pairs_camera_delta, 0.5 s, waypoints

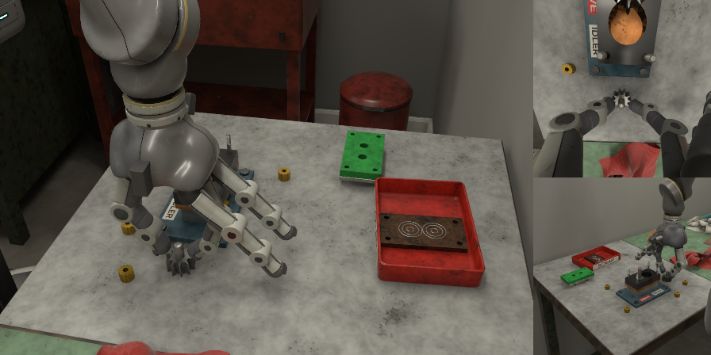R -105 76 679, 3 80 60, 98 11 -19, 21, tips 0 -24 176, 30 125 157, 0 21 178, -30 124 157. Base. Camera 512, -3 -80 -60

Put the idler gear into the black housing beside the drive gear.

position x=+0 y=-1 z=+0 rotation rx=+0.0 ry=+0.0 rz=-0.1 grip=-14 thumb thumb_x=+0 thumb_y=+8 thumb_z=+0 index index_x=+0 index_y=+0 index_z=+0 middle middle_x=+0 middle_y=-8 middle_z=+0 ring ring_x=+0 ring_y=+0 ring_z=+0 | base forward=+0 left=+0 turn_left=+0.0
